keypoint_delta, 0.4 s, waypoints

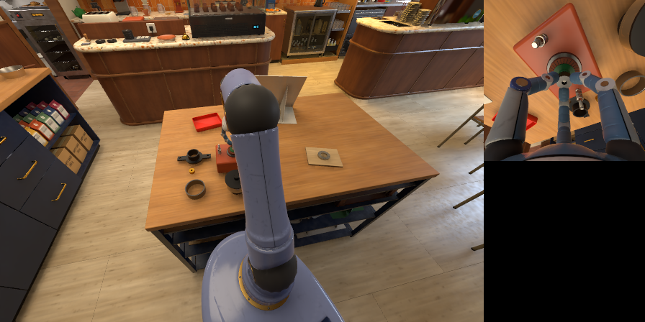R -35 519 571, 0 100 0, -80 0 -60, 19, tips 0 -18 146, 14 10 146, -15 8 146. Base. Head -30 48. Camera 645, 0 74 67, 100 0 0

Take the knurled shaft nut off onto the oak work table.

R500497499478500498521500501t500512494i486489491m516495492 B500500500
